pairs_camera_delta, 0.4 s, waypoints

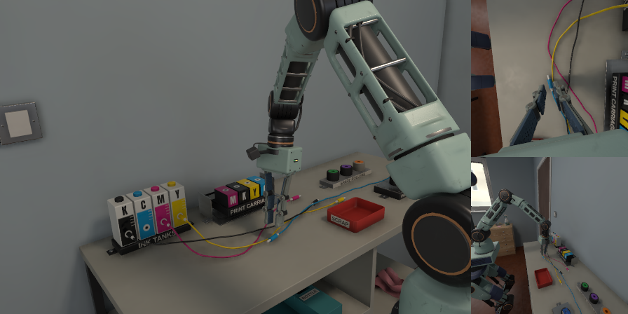R 98 151 949, -6 98 17, -75 -15 64, 20. Base. Camera 496, -6 -95 -30

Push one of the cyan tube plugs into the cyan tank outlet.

position x=+1 y=+27 z=+9 rotation rx=+0.0 ry=+0.0 rz=+0.1 grip=+1 | base forward=+0 left=+0 turn_left=+0.0
